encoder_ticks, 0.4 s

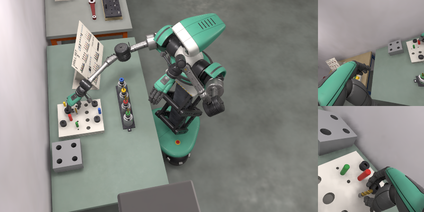R joints 80 29 -76 43 -123 54 -146, 721 -304 95, 0 0 -100, 97 -24 0, 21, tips 15 29 125, 24 65 125, 6 65 125, -10 40 66, -22 39 59. L joints 119 37 -57 92 81 -115 50, 437 153 539, 0 0 -100, -100 0 0, 96, tips 15 12 123, 21 -106 124, 4 -106 125, -13 -107 122, -28 -104 102. Torso joints 313. Base. Camera 1097 729 1834, -40 -34 -85, -74 67 8
2955,2377,1187,2534,645,2664,383,21,15,29,125,24,65,125,6,65,125,-10,40,66,-22,39,59,3400,2471,1396,3093,2966,734,2616,96,15,12,123,21,-106,124,4,-106,125,-13,-107,122,-28,-104,102,313,0,0,2048

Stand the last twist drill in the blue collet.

2954,2380,1187,2539,644,2664,385,8,15,36,125,24,58,125,6,57,125,-10,41,65,-21,39,59,3400,2471,1396,3093,2966,734,2616,96,15,12,123,21,-106,124,4,-106,125,-13,-107,122,-28,-104,102,313,0,0,2048
